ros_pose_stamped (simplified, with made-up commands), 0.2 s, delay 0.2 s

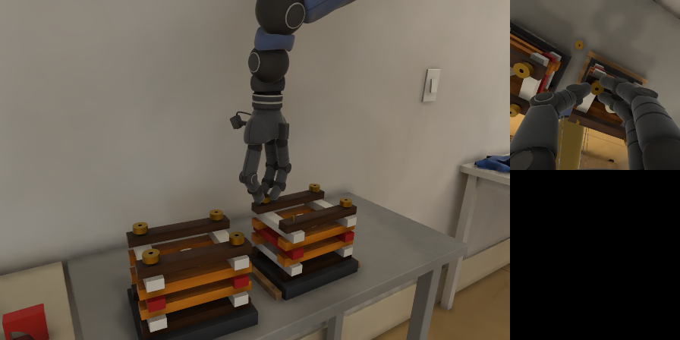R 712 -167 179, 0 0 -100, 9 -100 0, 12, tips 0 -18 175, 15 17 177, -15 16 177. Base. Camera 261 379 456, 63 -72 -31, -75 -66 2
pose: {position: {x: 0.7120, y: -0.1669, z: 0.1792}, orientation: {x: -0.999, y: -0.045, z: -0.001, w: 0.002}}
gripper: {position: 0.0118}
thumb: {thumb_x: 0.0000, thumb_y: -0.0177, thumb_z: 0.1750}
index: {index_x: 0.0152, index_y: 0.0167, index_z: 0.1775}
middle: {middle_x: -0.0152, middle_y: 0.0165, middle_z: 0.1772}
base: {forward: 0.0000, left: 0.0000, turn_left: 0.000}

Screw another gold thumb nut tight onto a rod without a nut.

pose: {position: {x: 0.7139, y: -0.1681, z: 0.1792}, orientation: {x: -0.937, y: 0.348, z: -0.001, w: 0.002}}
gripper: {position: 0.0006}
thumb: {thumb_x: 0.0000, thumb_y: -0.0068, thumb_z: 0.1702}
index: {index_x: 0.0152, index_y: 0.0056, index_z: 0.1729}
middle: {middle_x: -0.0152, middle_y: 0.0059, middle_z: 0.1733}
